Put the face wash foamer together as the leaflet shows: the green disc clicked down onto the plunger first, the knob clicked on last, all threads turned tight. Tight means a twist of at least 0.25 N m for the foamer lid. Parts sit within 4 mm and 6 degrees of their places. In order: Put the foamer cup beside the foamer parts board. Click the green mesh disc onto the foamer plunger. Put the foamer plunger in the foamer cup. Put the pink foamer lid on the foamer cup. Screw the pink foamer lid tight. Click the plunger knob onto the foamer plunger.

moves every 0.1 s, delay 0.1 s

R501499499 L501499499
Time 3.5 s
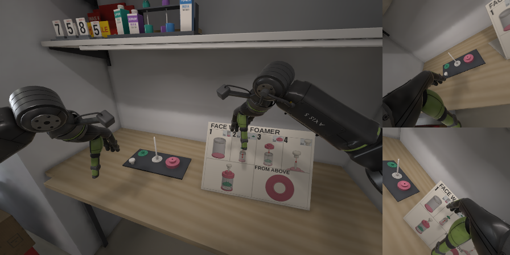C526 R541559357501600499499501600096t515488623i521606624m504606625r487607622l472604602e599546296 L438567338500600501500501400096t515512623i521394624m504394625r487393622l472396602e381555276 E500526

E509502
E531506
E564512
E597519
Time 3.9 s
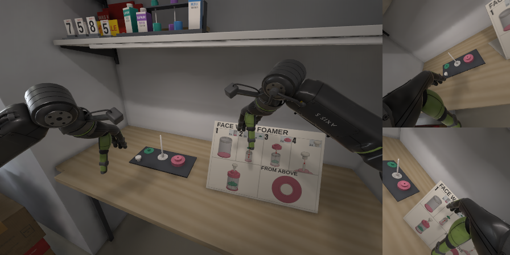C527 R556559352501600499510501599096t515488623i521606624m504606625r487607622l472604602e606546285 L451567345500600501489501401096t515512623i521394624m504394625r487393622l472396602e387555289 E506527

E624524
E640527
E643527
E632525
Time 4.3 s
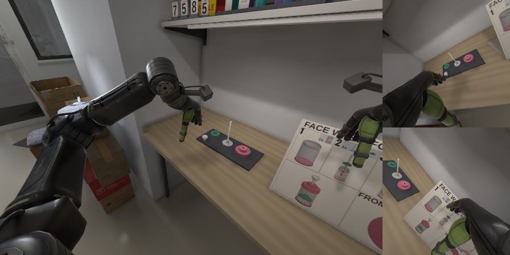C533 R615556304500600499562501578096t515488623i521606624m504606625r487607622l472604602e622543220 L522564354501600500438501422096t515512623i521394624m504394625r487393622l472396602e439552341 E539533

E608521
E575515
R499499499
hold
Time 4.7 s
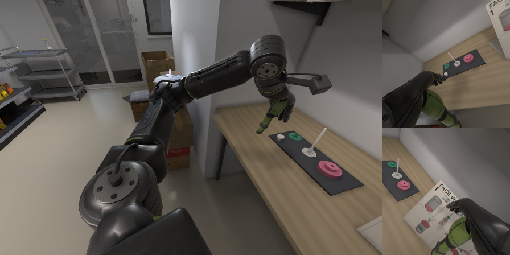C538 R635555256500600499587501549096t515488623i521606624m504606625r487607622l472604602e610541176 L569563338501600500413501451096t515512623i521394624m504394625r487393622l472396602e486551357 E561538

hold
hold
hold
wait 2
R499497499 L499497499
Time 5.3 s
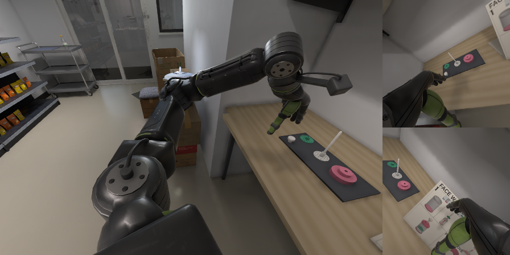C538 R636555254500600499588501547096t515488623i521606624m504606625r487607622l472604602e609541174 L571563336501600500412501453096t515512623i521394624m504394625r487393622l472396602e489550357 E562538

R499491499e500493500 L499491499e500492500
R499483499e500484500 L499483499e500484500
R499476499e500478501 L499476499e501479500
R500474498e500477502 L499473499e503478500
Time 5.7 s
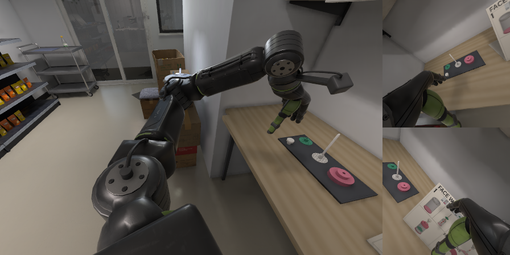C538 R635554254500600499588501547096t515488623i521606624m504606625r487607622l472604602e609541174 L571562337501600500412501453096t515512623i521394624m504394625r487393622l472396602e489550357 E562538

R499475499e500477501 L500474499e502477500
R499477499e500478500 L499477499e501478500
R499481499e500481499 L499481499e499480500
R499488498e500487499 L499488498e499485501
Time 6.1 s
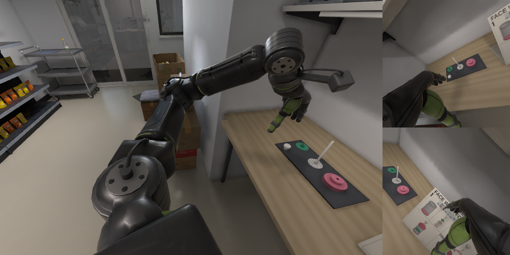C538 R635553254500600499588501547096t515488623i521606624m504606625r487607622l472604602e609540174 L571561337501600500412501453096t515512623i521394624m504394625r487393622l472396602e489550357 E562538

hold
hold
hold
hold
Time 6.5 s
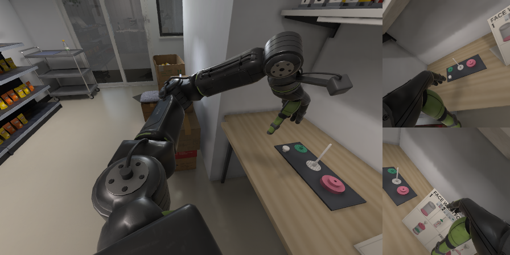C538 R635554253500600499588501547096t515488623i521606624m504606625r487607622l472604602e609541174 L571562336501600500412501453096t515512623i521394624m504394625r487393622l472396602e489550357 E562538

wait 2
Li501500500r500507501l500501500
Li502500500m501500500r500533498l502518507
Lm502500500r502561474l505549500
Li502500500r502555453l507562474
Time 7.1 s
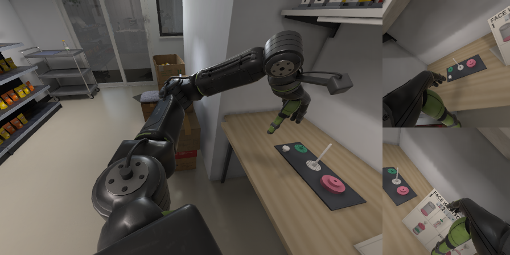C538 R635554253500600499588501547096t515488623i521606624m504606625r487607622l472604602e609541174 L571562336501600500412501453096t515512623i522395624m505394625r487416622l473407607e489550357 E562538

Lr504530452l505543455
Lr502505472l503515461
Lr500501491l501500480
Lr500500495
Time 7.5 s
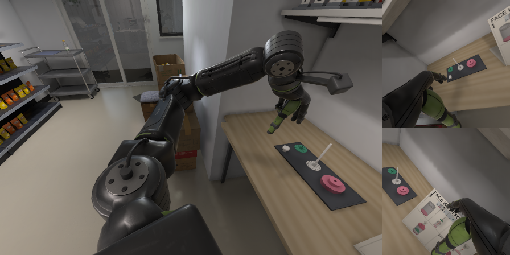C538 R635554253500600499588501547096t515488623i521606624m504606625r487607622l472604602e609541174 L571562336501600500412501453096t515512623i524395624m506394625r490459570l478461565e489550357 E562538

L495500501l501500497
L486501505501499501500r500500498
L474503510503499502500r500500499l500500499
L463504514504499503500
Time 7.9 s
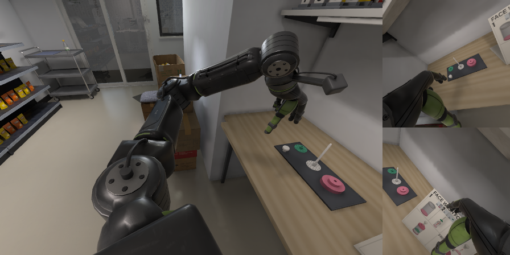C538 R635554253500600499588501547096t515488623i521606624m504606625r487607622l472604602e608541174 L567563338500600501412501452096t515512623i524395624m506394625r490460567l479461560e483551358 E562538

L456506517504498503500
L454506518504498503500
L454506518504498504500
L454507519504498504500
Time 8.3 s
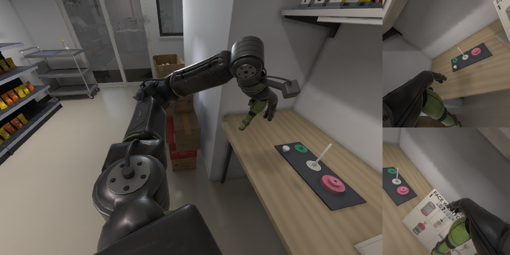C538 R635554253500600499588501547096t515488623i521606624m504606625r487607622l472604602e609541174 L548566346495600508413500450096t515512623i524395624m506394625r490460567l479461560e463551356 E562538

L454507519505498504500
L454506518505498504500
L453506518504498504500
L453507518504498504500
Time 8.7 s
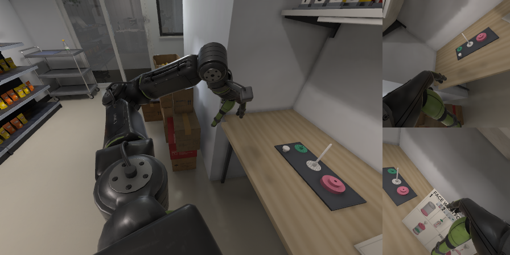C538 R636554253500600499588501547096t515488623i521606624m504606625r487607622l472604602e609541174 L528569356489598514415499447096t515512623i524395624m506394625r490460567l479461560e439550347 E562538

L454507518505498504500
R500499499 L455506519505498503500
L454506519504498503500e462500464
L453506519504498504500e468502465
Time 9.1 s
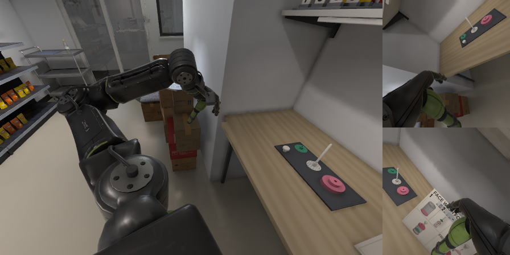C538 R636554254500600499588501547096t515488623i521606624m504606625r487607622l472604602e609541174 L507573365484596521417498444096t515512623i524395624m506394625r490460567l479461560e421548332 E562538

L453507519505498504500e471503464
L454507518505498503500e477502465
L453506518505498503500e480504466
L453506518505498504500e483506469
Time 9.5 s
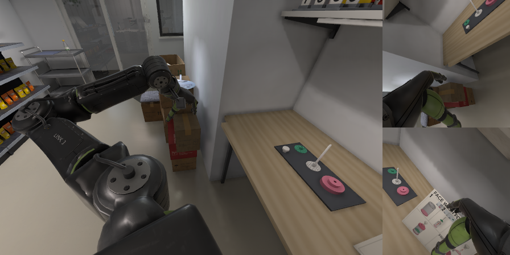C538 R636555254500600499588501547096t515488623i521606624m504606625r487607622l472604602e609541174 L487577374478594526419497442096t515512623i524395624m506394625r490460566l479461560e410550316 E562538

L456506518505498504500
L460506516504498503500
L467505513503498502500
L475503509503499502500
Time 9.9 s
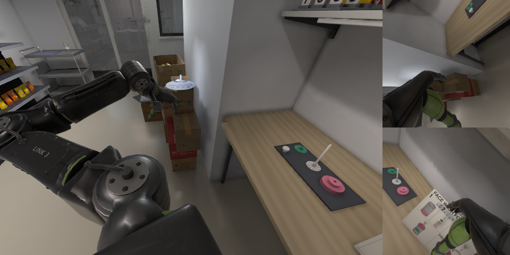C538 R636555254500600499588501547096t515488623i521606624m504606625r487607622l472604602e609541174 L469580382473591531421497439096t515512623i524395624m506394625r490460566l479461560e405552306 E562538

L485501505502499502500
L494499502
hold
hold
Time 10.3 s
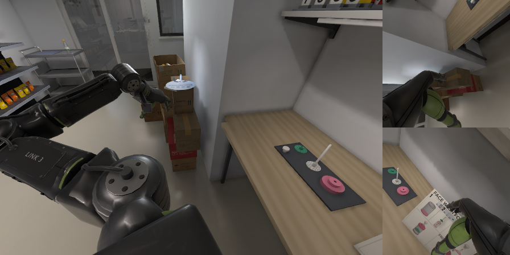C538 R636555254500600499588501547096t515488623i521606624m504606625r487607622l472604602e609541174 L463581385471590533421497438096t515512623i524395624m506394625r490460566l479461560e405552304 E562538

hold
hold
L500499498
L500498497
hold
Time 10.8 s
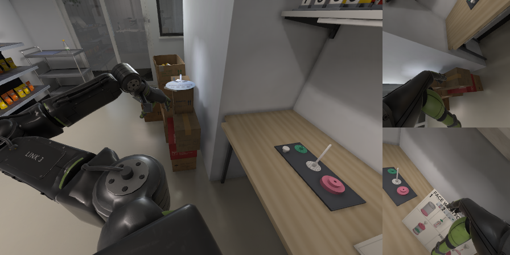C538 R636555254500600499588501547096t515488623i521606624m504606625r487607622l472604602e609541174 L463581384470590533421496438096t515512623i524395624m506394625r490460566l479461560e405552304 E562538

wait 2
B500500499
B501502494
B502504486
B503506478
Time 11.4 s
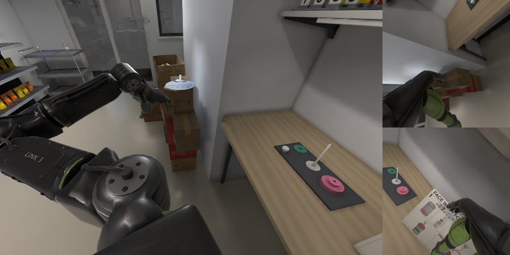C538 R636555254500600499588501547096t515488623i521606624m504606625r487607622l472604602e609541174 L463581385470590533421497438096t515512623i524395624m506394625r490460566l479461560e405552306 E562538

B504508471
B505510464
B506511458
B507513451
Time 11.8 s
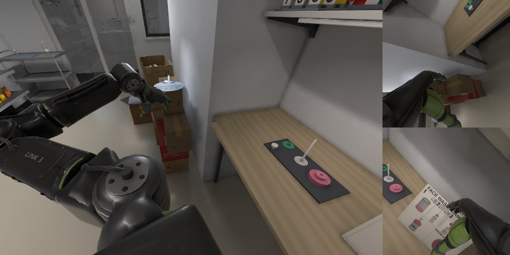C538 R636555254500600499588501547096t515488623i521606624m504606625r487607622l472604602e609541173 L463581384471590533421497438096t515512623i524395624m506394625r490460566l479461560e406552307 E562538

B507515444
B508516438
B510517434
B511519430
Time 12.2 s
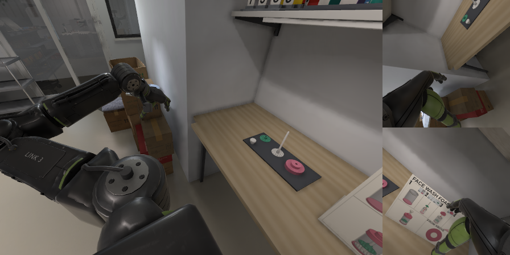C538 R636555254500600499588501547096t515488623i521606624m504606625r487607622l472604602e608541173 L463581384471590533421497438096t515512623i524395624m506394625r490460566l479461560e407552308 E562538

B511519427
B511520423
B511521421
B512522418
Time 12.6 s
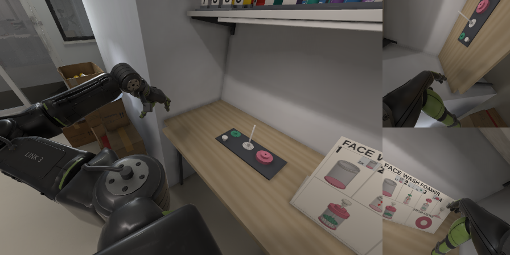C538 R636555254500600499588501547096t515488623i521606624m504606625r487607622l472604602e608541172 L463581384470590533421496438096t515512623i524395624m506394625r490460566l479461560e407552308 E562538

B512522416
B512522416
B512522417
B513521418
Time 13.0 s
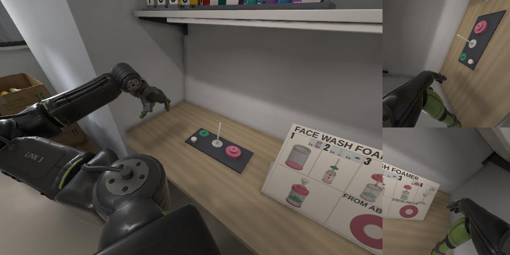C538 R636555254500600499588501547096t515488623i521606624m504606625r487607622l472604602e608541172 L463581384470590533421496438096t515512623i524395624m506394625r490460566l479461560e407552308 E562538

B512521419
B511520422
B511520425
B511519429
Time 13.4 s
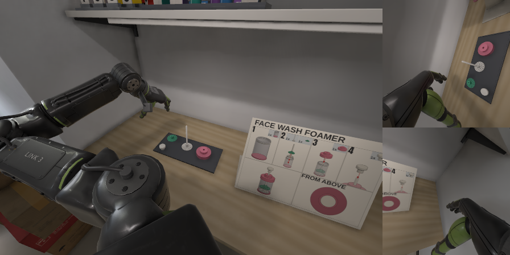C538 R636555254500600499588501547096t515488623i521606624m504606625r487607622l472604602e608541172 L463581384470590533421496438096t515512623i524395624m506394625r490460566l479461560e407552308 E562538

B510518433
B509516438
B508515442
B507513449
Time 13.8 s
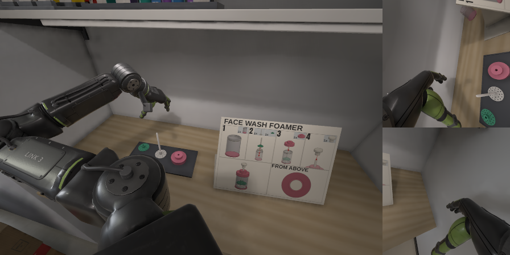C538 R636555253500600499588501547096t515488623i521606624m504606625r487607622l472604602e608541172 L463581384470590532421496438096t515512623i524395624m506394625r490460566l479461560e406552307 E562538

L500498498 B506512456
B505510463
B504508469
B503506477
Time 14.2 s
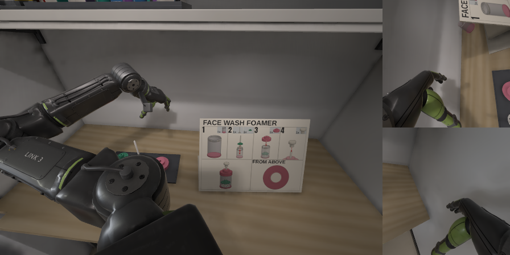C538 R636555253500600499588501547096t515488623i521606624m504606625r487607622l472604602e609541173 L463581384470590533421496438096t515512623i524395624m506394625r490460566l479461560e405552305 E562538

B502505484
B501503491
hold
hold
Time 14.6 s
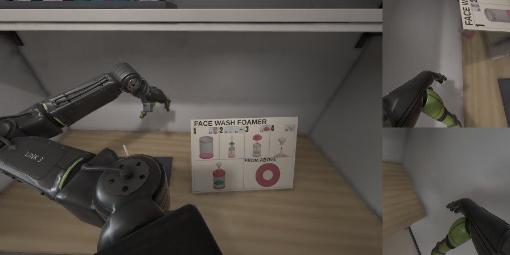C538 R636555253500600499588501547096t515488623i521606624m504606625r487607622l472604602e609541174 L463581384470590533421496438096t515512623i524395624m506394625r490460566l479461560e405552304 E562538

hold
hold
hold
L502503502500504500500i500503501
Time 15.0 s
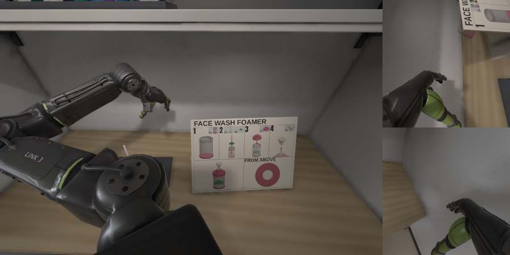C538 R636555254500600499588501547096t515488623i521606624m504606625r487607622l472604602e609541174 L463581384470590533421496438096t515512623i524395624m506394625r490460566l479461560e405552304 E562538

L505507505501508500500t500494502i500505502m500503501r500500499l500500499
L508511509501513499500t500497501i500502501m500503500l500501500
L510514512501516499500t500494502i500503501m500503500l500500499
L511515513501518499500t500501500i500499500l500500501
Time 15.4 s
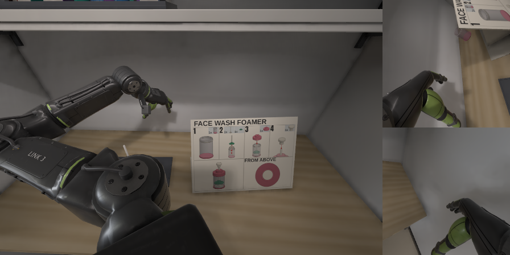C538 R636555254500600499588501547096t515488623i521606624m504606625r487607622l472604602e609541174 L466585388476590537413497451096t515509624i524398626m506397626r490460566l479461559e406555307 E562538

L512516513501519499500
L512516513502518499500
L514515512502518499500m500499500
L517514511501519499500
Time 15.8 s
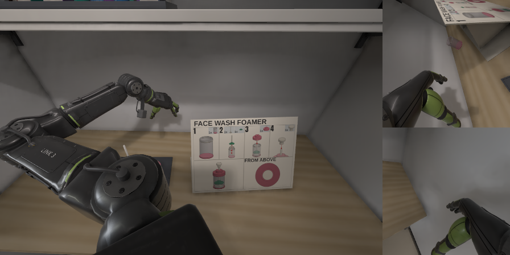C538 R636555254500600499588501547096t515488623i521606624m504606625r487607622l472604602e609541174 L472592394488589544403499476096t515510624i524399626m506397625r490460566l478461560e408559312 E562538

L520514510501519500500
L524513509501519500500e514510523
L528511507501518499500
L533509505501518499500
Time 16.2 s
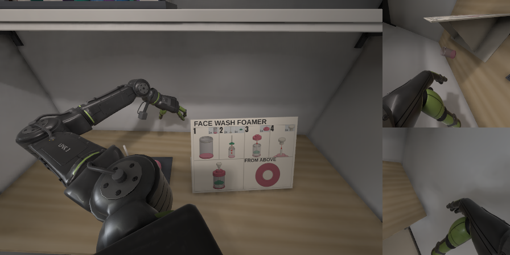C538 R636555254500600499588501547096t515488623i521606624m504606625r487607622l472604602e609541174 L482599399502589546400500505096t515510624i524399626m506396626r490460566l478461560e414562322 E562538

L538507502501518500500
L541505500500516500500
L543503498500515500500
L543502497500515500500
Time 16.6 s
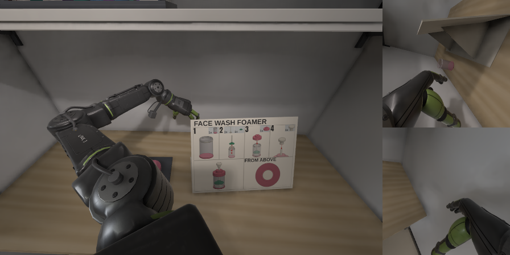C538 R636555254500600499588501547096t515488623i521606624m504606625r487607622l472604602e609541174 L499602400514589544405500530096t515510624i524399626m506396626r490460566l478461560e423561334 E562538

L542502497500515500500
L542502497500514499500
L543502498500513499500
L543502498501512500500
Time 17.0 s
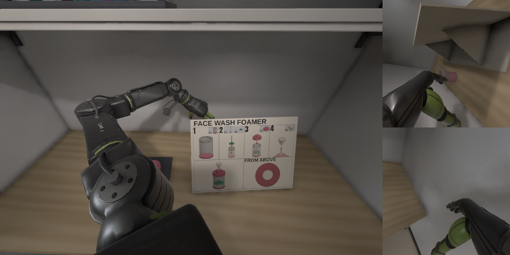C538 R636555253500600499588501547096t515488623i521606624m504606625r487607622l472604602e609541174 L519604400523589540414500550096t515510624i524399626m506396626r490460566l478461560e436557345 E562538

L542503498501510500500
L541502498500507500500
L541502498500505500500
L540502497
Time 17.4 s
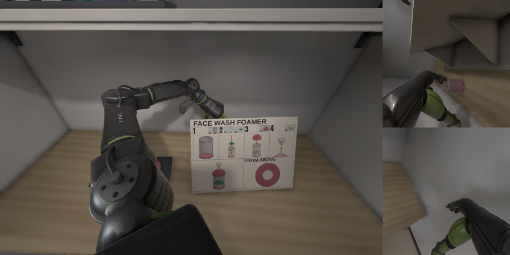C538 R636555253500600499588501547096t515488623i521606624m504606625r487607622l472604602e609541173 L537606399528589537421500561096t515510624i524399626m506396626r490460566l478461560e451553352 E562538

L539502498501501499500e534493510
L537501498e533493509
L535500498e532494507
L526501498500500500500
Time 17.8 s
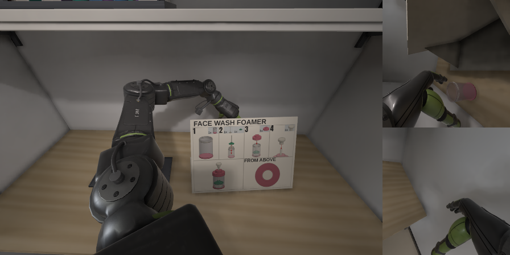C538 R636555253500600499588501547096t515488623i521606624m504606625r487607622l472604602e609541173 L554607399529588536422500563096t515510624i524399626m506396626r490460566l478461560e465550356 E562538

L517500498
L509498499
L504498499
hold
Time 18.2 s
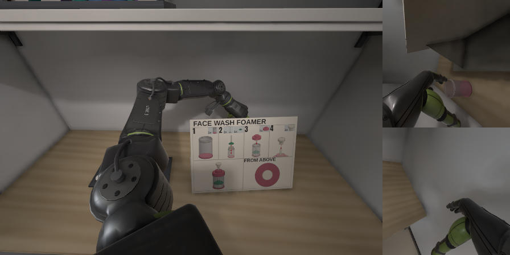C538 R635555253500600499588501547096t515488623i521606624m504606625r487607622l472604602e609541173 L561608399529589536422500563096t515510624i524399626m506396626r490460566l478461560e470550357 E562538

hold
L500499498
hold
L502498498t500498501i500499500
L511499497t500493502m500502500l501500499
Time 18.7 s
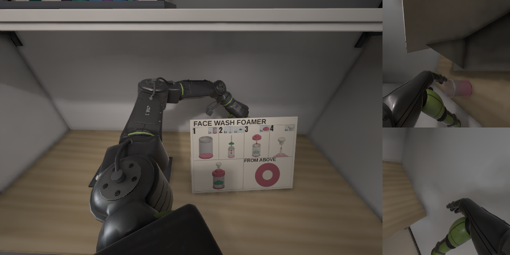C538 R636555253500600499588501547096t515488623i521606624m504606625r487607622l472604602e609541173 L562608399529589536422500563096t515510624i524399626m506396626r490460566l478461560e470550357 E562538

L522500496t500498501i500501500
L531502495t500494501m500503500
L535505494t500489502i499504501m500505500r500500497l500500498
L524513496t500502500i500499500m501500500r500500501l500500501
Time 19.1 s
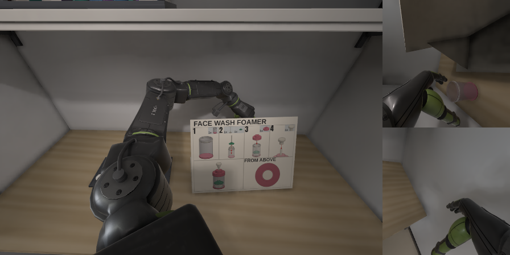C538 R636555253500600499588501547096t515488623i521606624m504606625r487607622l472604602e609541173 L572609397529589536422500563089t516504625i524400626m506399625r490460565l479461559e482550358 E562538

L510520497r500500501l500500501e516508499
L502519498m500498500e509507500
L500514499
L499509499
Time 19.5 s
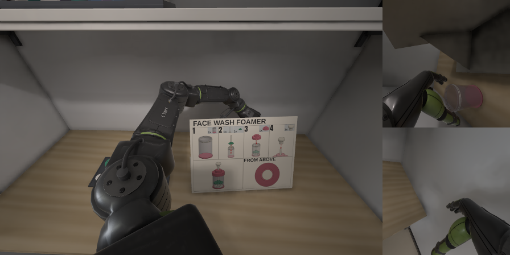C538 R635555253500600499588501547096t515488623i521606624m504606625r487607622l472604602e609541173 L577617397529589536422500563093t515506625i524398626m506399626r490460566l479461560e486553357 E562538

L499505498501500500500t500501500
hold
hold
L499498499
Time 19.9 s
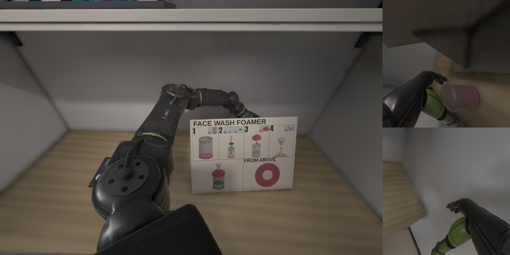C538 R635555253500600499588501547096t515488623i521606624m504606625r487607622l472604602e609541173 L577620397529588537422500563094t515508624i524398626m506399626r490460566l479461560e486554357 E562538

hold
Lt500496500i500502500m500504500
hold
Lt500496500i500502500m500505500
L499499498t500496500i500503500m500505500
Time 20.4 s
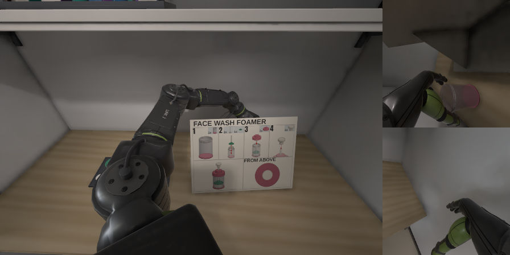C538 R635555253500600499588501547096t515488623i521606624m504606625r487607622l472604602e609541173 L577620397529588537422500563087t515504625i524401626m506402625r490460566l479461560e486554357 E562538

Lt500496500i500503500m500505500
Lt500496500i500503500m500505500
Lt500497500i500503500m500505500
Lt499497500m500505500
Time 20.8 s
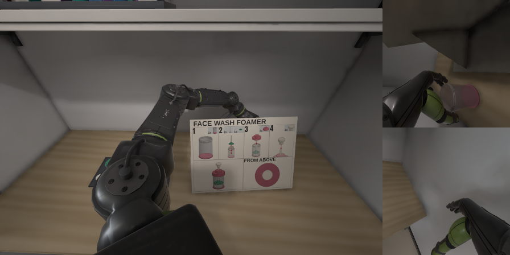C538 R635555253500600499588501547096t515488623i521606624m504606625r487607622l472604602e609541173 L577620397529588537422500563077t516499625i524404626m506409625r490460566l479461560e486554357 E562538

Lt499497500i500503500m500505500
Lt500497500m500505500
Lt500497500i500502500m500505500
Lt500497500i500502500m500505500
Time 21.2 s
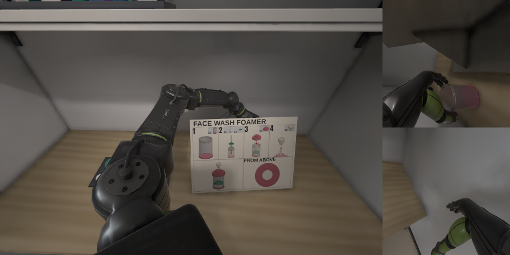C538 R635555253500600499588501547096t515488623i521606624m504606625r487607622l472604602e609541173 L577620397529588537422500563068t515495625i524408626m506415626r490460566l479461560e486554357 E562538

Lt500497500m501500500
Lt500502500i500502500
Li500502500
Li500502500
Li500502500
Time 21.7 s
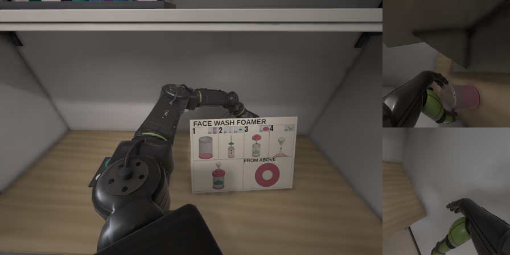C538 R635555253500600499588501547096t515488623i521606624m504606625r487607622l472604602e609541173 L577620397529588537422500563069t515497625i523413626m507415626r490460566l479461560e486554357 E562538

Lt500501500i500502500
Li500502500
Lt500501500i500502500m499500500
Lt500502500i500503500
hold
Li500503500
Lt500501500i500503500
Lt500501500
Lt500502500i500503500
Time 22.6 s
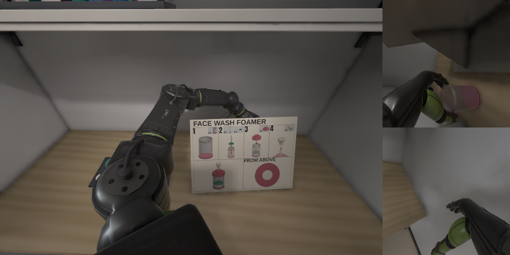C538 R635555253500600499588501547096t515488623i521606624m504606625r487607622l472604602e609541173 L577620397529588537422500563069t515499625i523417626m506415626r490460566l479461560e486554357 E562538

Li500503500
Li500504500
Lt501501500i500505500
Li500505500
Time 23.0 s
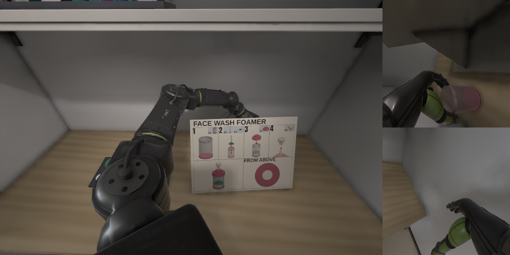C538 R635555253500600499588501547096t515488623i521606624m504606625r487607622l472604602e609541173 L577620397529588537422500563069t514501625i523420626m506415626r490460566l479461560e486554357 E562538

Li500501500m500501500
Lt500491501i500503499m500505499r500500499l500500499
Lt500482501i499507498m500509498r500500497l500500497
Lt501477500i499511498m500510498l501500497
